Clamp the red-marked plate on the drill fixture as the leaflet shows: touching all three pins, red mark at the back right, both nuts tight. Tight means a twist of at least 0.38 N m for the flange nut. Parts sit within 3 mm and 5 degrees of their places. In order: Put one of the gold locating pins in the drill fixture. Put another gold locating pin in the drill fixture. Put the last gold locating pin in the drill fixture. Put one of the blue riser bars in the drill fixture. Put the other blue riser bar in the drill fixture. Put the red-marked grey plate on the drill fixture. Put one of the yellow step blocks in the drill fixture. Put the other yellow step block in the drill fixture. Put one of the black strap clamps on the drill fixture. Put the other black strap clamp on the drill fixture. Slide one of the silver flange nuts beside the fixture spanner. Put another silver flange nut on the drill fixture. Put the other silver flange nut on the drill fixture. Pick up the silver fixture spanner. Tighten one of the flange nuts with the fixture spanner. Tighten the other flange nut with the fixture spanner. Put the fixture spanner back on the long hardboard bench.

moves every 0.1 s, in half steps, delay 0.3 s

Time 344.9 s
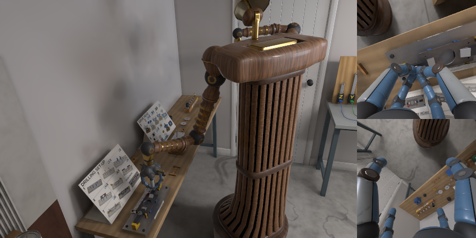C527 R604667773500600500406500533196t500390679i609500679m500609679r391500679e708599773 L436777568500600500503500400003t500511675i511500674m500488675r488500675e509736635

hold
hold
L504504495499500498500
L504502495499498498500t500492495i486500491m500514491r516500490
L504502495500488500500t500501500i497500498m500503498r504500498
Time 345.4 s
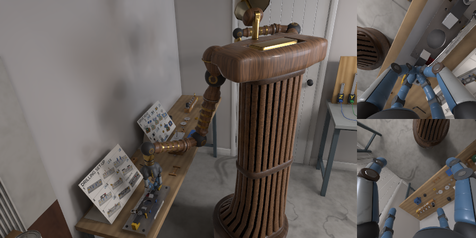C527 R604667773500600500406500533196t500390679i609500679m500609679r391500679e708599773 L436777567499600500447500415003t500511675i511500674m500488675r488500675e512737631

L504500495500472500500t500509503i508500503m500493503r493500503
L504500495502442499500t500510504i510500504m500490504r490500504
L503502496502414499500t500509504r490500504
L501502497499400498500t500504502m500495502r491501504e480492526
L499500498499396498500t500501500r494501502
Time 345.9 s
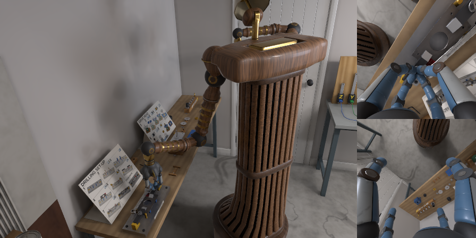C527 R604667773500600500406500533196t500390679i609500679m500609679r391500679e708599773 L436777567499600500469500405015t500518677i516500676m500484677r484499676e512737632

L500498500500396500500r498501501e471488535
L502498499500394500500r502500499
L502498499500392500500e459480546
L501500497499390498500r503500499
L499500498499388498500e443466554
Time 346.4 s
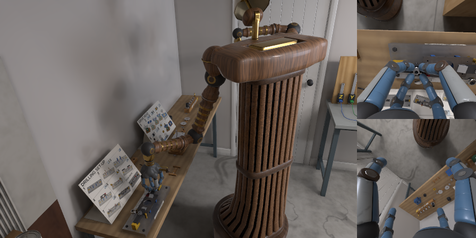C527 R604667773501600500406501533196t500390679i609500679m500609679r391500679e708599773 L436777567500600500555500416023t500522678i521500678m500479678r475500680e507735638

L500498500499388498500
L502498499499388498500e435452554
L501498497500388500500
L499498498500388500500
L501498497499388498500e432438542
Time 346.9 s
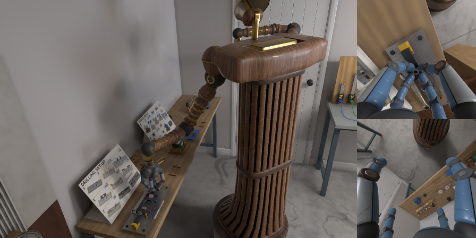C527 R604667773500600500406500533196t500390679i609500679m500609679r391500679e708599773 L436777567500600500600500509023t500522678i521500678m500479679r479500679e493727651

L502498499499388498500
L502498499499386498500
L501498497499388498500
L499498498499390498500e442430519
L502498499499392498500
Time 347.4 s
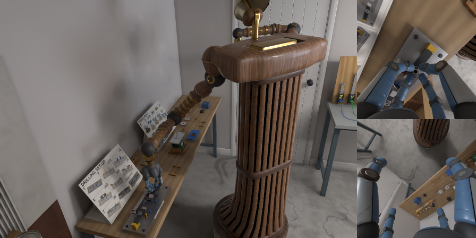C527 R604667773500600500406500533196t500390679i609500679m500609679r391500679e708599773 L436777567500600501526499596023t500522678i521500678m500479679r479500679e470707664

L502498499499394498500
L502498499499394498500e454434506
L502496499499394498500
L502496499498396501500i500500501
L501498497498398501500
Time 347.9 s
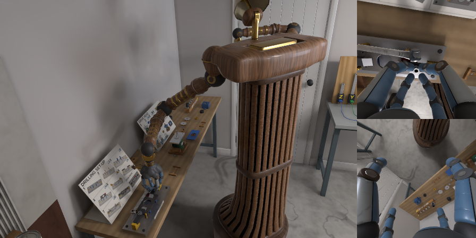C527 R604667773500600500406500533196t500390679i609500679m500609679r391500679e708599773 L436778567500600501437499578023t500522678i521500678m500479679r479500679e458692666

L502498499499398498500e465440493
L504498498499398498500
L502498499500398500500
L502496499500400500500e472444485
L502496499499402498500
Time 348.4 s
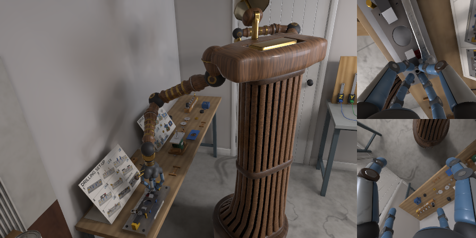C527 R604667773501600500406501533196t500390679i609500679m500609679r391500679e708599773 L436777567500600500402500478023t500522678i521500679m500479679r479500679e445672664

L502498499499418498500
L502498499500456500500
hold
L503498501
hold
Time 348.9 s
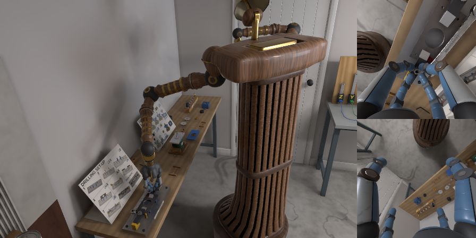C527 R604667773501600500406501533196t500390679i609500679m500609679r391500679e708599773 L436777567500600500445500417023t500522678i521500679m500479679r479500679e440661660

hold
L504502498t500499501i498500500m500501501r502500500
L503504496t500496501i495500500m500504501r505500500
Lt500495500m500505500
L502498499500508500500t500498499i496500498m500504498r503500498
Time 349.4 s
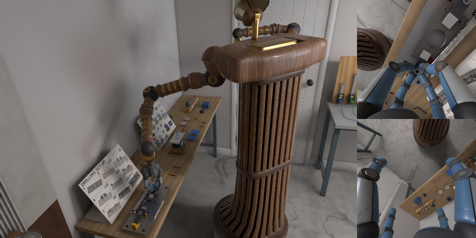C527 R604667773501600500406501533196t500390679i609500679m500609679r391500679e708599773 L436778567500600500446500416023t500521679i521500679m500479679r479500679e440661660

L502498499500544500500t500495496i492500494m500509494r509500494e510518511
L504498498500580500500i492500495r509500494
L504498498500596500500t500493496i491500495m500509495r511499494
L504498500500600500500t500489494i486501492m500514492r519498489e528552519
L504498500501602502500t500483490i478501486m499522486r527497483
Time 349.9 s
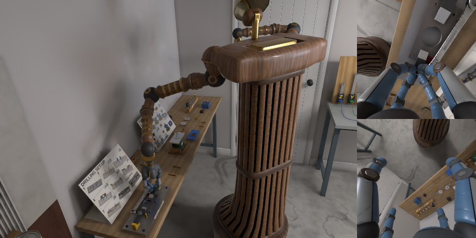C527 R604667773501600500406501533196t500390679i609500679m500609679r391500679e708599773 L436778567500600500422500438013t500517678i514500676m500484677r482502678e442665661

L504500500501602502500i478501486m499520487e531552516
L504502500500600500500t500488492i484500489m499516489r519498487
L504506498500602500500i482499488m500516489r519498488
L504506498502604499500t500491494i481499487m500517488r520498487
L504506500502604499500t500490493i480499486m500518487r521498486e543560505
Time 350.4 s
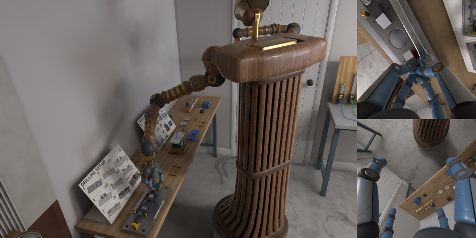C527 R604667773501600500406500533196t500390679i609500679m500609679r391500679e708599773 L436777567500600499405500530003t500511675i512501675m500489675r487502675e450680666

L504506500500604500500t500489493
L504506500500606500500
L506506499502610499500i479499486m499519487e554566490
L506506499502610499500
L506506499502610499500
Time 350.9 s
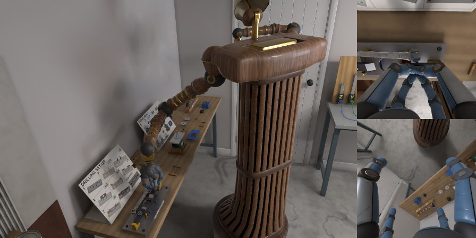C527 R604667773501600500406501533196t500390679i609500679m500609679r391500679e708599773 L435777567500600499475501597003t500512674i512501675m501489674r487502675e463698667

L509506500502612499500
L509506500502614499500e566564470
L508506498502614499500e566560466
L508506498499614498500e571560459
L508506498499616498500e573556453
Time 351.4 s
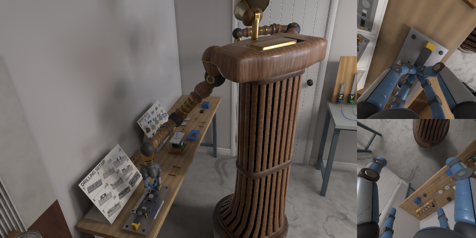C527 R604667773501600500406501533196t500390679i609500679m500609679r391500679e708599773 L435777567500600500574500567003t500511674i512500675m501489675r487501675e479716660

L509506495502616499500e569550446
L509506495502614499500e567544443
L509506495500614500500e564538445
L509506495500612500500e556532446
L506506495499608498500e547524451
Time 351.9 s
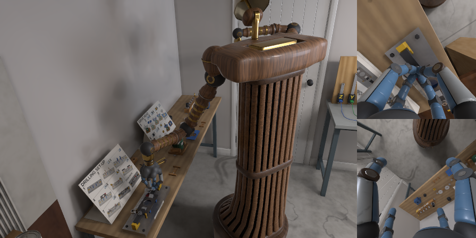C527 R604667773501600500406501533196t500390679i609500679m500609679r391500679e708599773 L435777567500600500596500474002t500511674i512500675m500489675r487501675e494727650

L506506495499606498500e539518457
L506506495500602500500e532512466
L506506495500600500500e526510471
L506506495500600500500
L506506495500598500500
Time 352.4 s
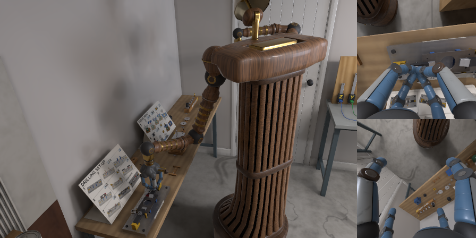C527 R604667773500600500406500533196t500390679i609500679m500609679r391500679e708599773 L436777568500600500515500401002t500511674i512500675m500489675r487501676e509736635

L504506495499568498500
L504506495499528498500
hold
hold
L504504495t500491494i480500486m500518487r520498486
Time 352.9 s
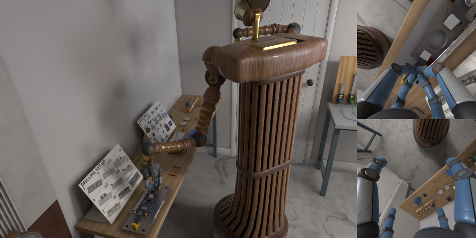C527 R604667773500600500406500533196t500390679i609500679m500609679r391500679e708599773 L436777567500600500448499415002t500511674i512500675m500489675r487502676e513737631

L504502495500496500500t500496497i489500492m500510493r512498492
L504502495500488500500t500505503i502500500m500497501r500498500
L503500494500472500500t500510504i509500503m500490504r492498503
L502500495502442499500t500511505i510500504m500490504r491499503
L501502497502414499500t500509504r491500503e482494521
L502502499499400498500t500503501r493500503
